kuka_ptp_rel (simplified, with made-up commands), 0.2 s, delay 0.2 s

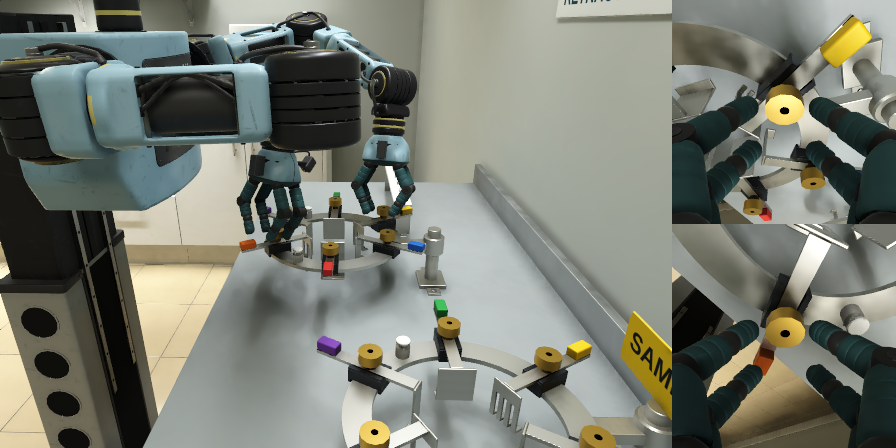R joints 93 9 -96 118 -78 92 -35, 247 3 137, -15 -19 -97, 80 -60 0, 33, tips 19 -25 131, 19 25 131, -19 25 131, -19 -25 131. L joints 108 42 -115 106 -70 65 39, 444 109 136, -7 -23 -97, 95 -30 0, 34, tips 18 25 131, 19 -25 131, -19 -25 131, -19 25 131. Torso joints 704. Base. Camera 382 -721 452, -3 92 -39, 100 3 0

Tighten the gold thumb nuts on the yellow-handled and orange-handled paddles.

R: PTP_REL {A1 1.01, A2 -0.83, A3 -0.52, A4 2.19, A5 -4.33, A6 0.52, A7 -18.58}
R: GRIP(33.2)
L: PTP_REL {A1 3.49, A2 -1.85, A3 -3.53, A4 2.66, A5 -6.15, A6 -2.10, A7 31.71}
L: GRIP(33.9)
